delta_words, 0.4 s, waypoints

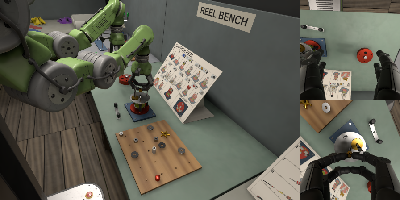R -19 462 751, 0 100 -1, -98 0 18, 8, tips 18 -13 130, 18 11 130, -18 7 128, -18 -6 128. L -153 389 923, 0 100 0, -44 0 90, 126, tips 18 74 147, 18 -74 147, -18 -74 147, -18 74 147. Base. Camera 588, 3 57 82, 100 -6 0

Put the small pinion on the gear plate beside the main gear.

R left 1 down 23 tipaway 0 close 8t500504498i500492496m500498499r500502499 L near 1 tipaway 0 B500500500
